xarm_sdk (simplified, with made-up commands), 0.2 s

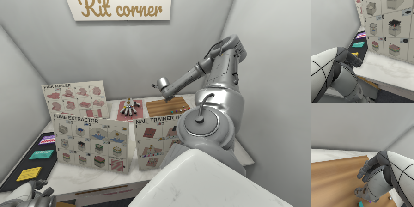R 422 -659 114, 1 0 -100, 0 -100 0, 23, tips 15 31 134, 25 70 135, 7 70 135, -11 44 72. L 468 134 133, 0 0 -100, -100 0 0, 104, tips 9 10 133, 25 -112 135, 6 -113 135, -11 -113 131. Base. Head -53 41. Camera 104 -70 660, 45 -60 -66, -80 -61 0
right.set_servo_cartesian([422.5, -658.7, 114.3, -179.8, -0.4, -0.1])
right.set_gripper_position(185)
right.move_thumb(15.3, 31.2, 134.5)
right.move_index(25.5, 70.1, 135.3)
right.move_middle(7.0, 69.9, 135.1)
right.move_ring(-10.7, 43.7, 71.6)
left.set_servo_cartesian([468.2, 133.9, 132.8, 179.9, 0.1, -90.0])
left.set_gripper_position(850)
left.move_thumb(8.8, 9.9, 133.1)
left.move_index(24.9, -112.5, 134.8)
left.move_middle(6.5, -112.6, 135.3)
left.move_ring(-11.4, -113.3, 131.3)
base.move(0.0, 0.0, 0.0)
head.move(-52.7, 41.3)

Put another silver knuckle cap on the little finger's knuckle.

right.set_servo_cartesian([382.4, -693.6, 113.9, -180.1, 0.1, -8.6])
right.move_thumb(15.2, 31.4, 134.7)
right.move_index(25.5, 70.2, 135.3)
right.move_ring(-10.7, 43.7, 71.7)
left.set_servo_cartesian([468.4, 133.9, 132.7, 179.8, 0.1, -90.0])
head.move(-52.5, 41.3)
